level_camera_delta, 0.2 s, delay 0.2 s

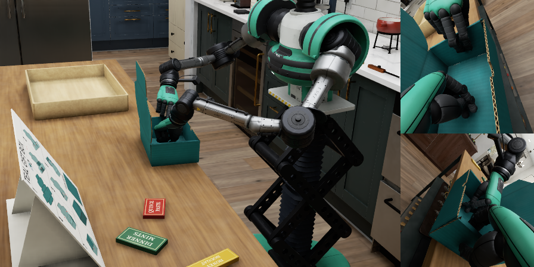R -97 659 1643, -18 95 -26, 21 -22 -95, 10, tips 15 37 122, 22 62 125, 6 63 124, -10 43 56, -22 42 51. L -73 690 1505, 3 100 -1, 62 -3 -79, 0, tips 17 -66 116, 23 -43 120, 5 -41 118, -10 -43 55, -22 -42 50. Base. Camera 1552, 1 39 92, 100 -2 0

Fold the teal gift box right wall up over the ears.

R498499500483500497490t503524489i499483495m500484492r500500500l500500500 L502507499500500499500t497511505i501497502m499493503r500502503l501502503 B500500500
